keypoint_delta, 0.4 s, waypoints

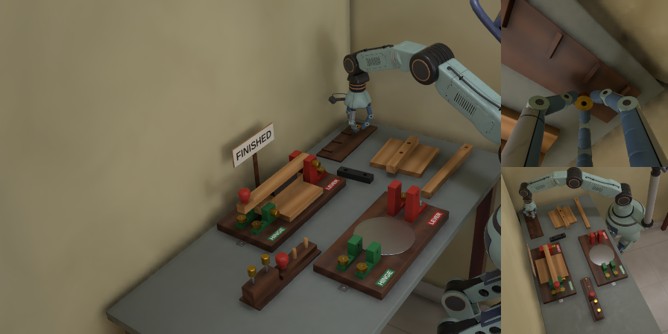R 290 1105 2022, 0 100 1, 50 -1 86, 21, tips 0 -19 146, 16 9 146, -15 9 146. Base. Camera 1150, -5 52 85, 100 9 0

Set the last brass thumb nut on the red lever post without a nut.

R523462467508500512493500487t500512495i485492492m516490491
